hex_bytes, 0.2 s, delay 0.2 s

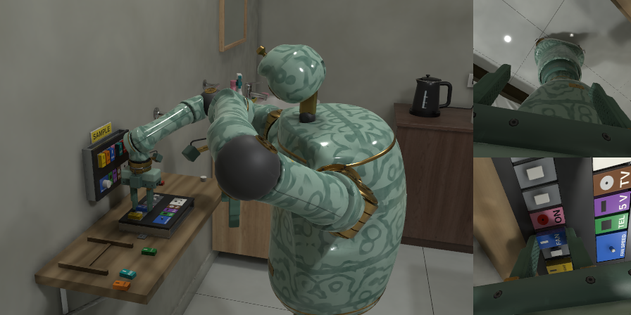R -277 664 1360, 0 100 -1, 97 0 -26, 37. L -6 455 929, 0 100 0, -15 0 99, 110. Base. Camera 1567, 1 35 94, 100 -2 0

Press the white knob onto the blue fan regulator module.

7FF7FB7EE80080080091C800800800800800800000800800800
